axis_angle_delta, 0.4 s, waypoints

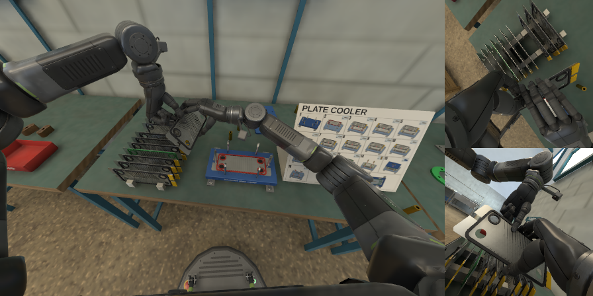R 510 91 209, 11 78 -61, 14 60 79, 85, tips 20 -9 123, 23 97 127, 3 86 126, -15 87 123, -28 96 106. L 482 112 237, -11 -63 -77, -13 -76 64, 2, tips 15 -38 124, 24 -54 126, 7 -54 125, -10 -42 56, -22 -42 51. Base. Head -3 46. Camera 91 -3 538, 67 -3 -75, -5 -100 0

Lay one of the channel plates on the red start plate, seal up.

right position: 0.0 0.0 0.0; rotation: -0.28 -0.95 0.10 0.3; gripper: 7.0; thumb: -0.3 0.5 0.1; index: 0.0 -0.3 0.1; middle: 0.0 -0.3 0.0; ring: 0.0 -0.6 0.0; little: 0.1 0.0 0.0
left position: 0.0 0.0 0.1; rotation: -0.72 -0.56 0.41 0.1; gripper: 1.1; thumb: 0.0 0.6 0.0; index: 0.0 -0.8 -0.1; middle: 0.1 -0.7 0.0; ring: 0.0 0.1 0.1; little: 0.1 0.1 0.1
base: 0.0 0.0 0.0
